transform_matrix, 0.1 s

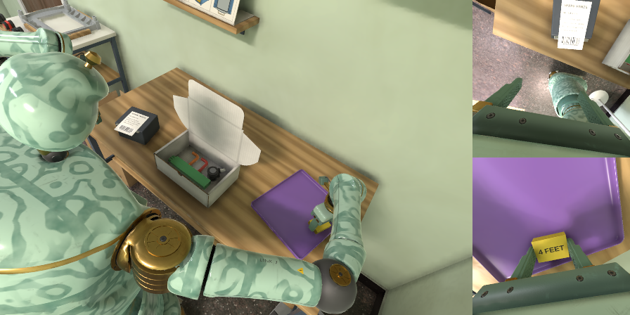R 530 -525 21, 0 -1 -100, 83 -56 0, 59. L 361 276 211, 0 0 -100, 0 -100 0, 110. Base. Camera 31 -388 779, 59 24 -77, 49 -87 11
right matrix: 0.557 0.831 -0.001 0.530 0.831 -0.556 -0.008 -0.525 -0.007 0.004 -1.000 0.021; gripper: 0.059
left matrix: 1.000 0.001 -0.001 0.361 0.001 -1.000 0.000 0.276 -0.001 0.000 -1.000 0.211; gripper: 0.110
base: 0.000 0.000 0.000

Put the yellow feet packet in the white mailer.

right matrix: 0.557 0.831 0.001 0.530 0.831 -0.557 -0.008 -0.524 -0.007 0.005 -1.000 0.026; gripper: 0.057
left matrix: 1.000 0.001 0.001 0.361 0.001 -1.000 0.000 0.277 0.001 0.000 -1.000 0.211
